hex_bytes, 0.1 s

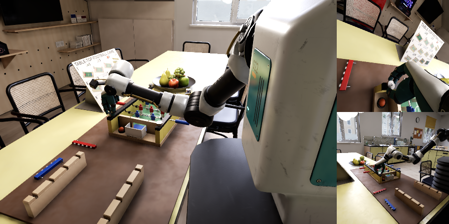R -246 419 838, 0 100 0, -64 0 77, 17, tips 15 29 123, 24 61 125, 6 61 125, -10 43 56, -22 42 51. Base. Camera 1286, 0 45 90, 100 0 0

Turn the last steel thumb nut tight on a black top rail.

8008008008007FEA0FF88800800800800800800800800800800800800800800800800800800
